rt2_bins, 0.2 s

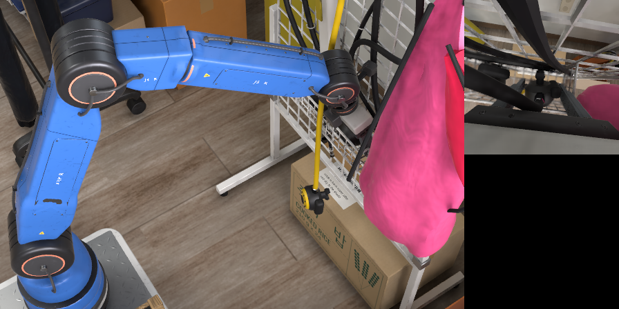R 54 -786 690, 1 -29 -96, -100 -1 -1, 88. Camera -707 -50 2130, 50 -27 -82, -53 -84 -5

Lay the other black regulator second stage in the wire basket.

0 128 128 128 128 128 128 80
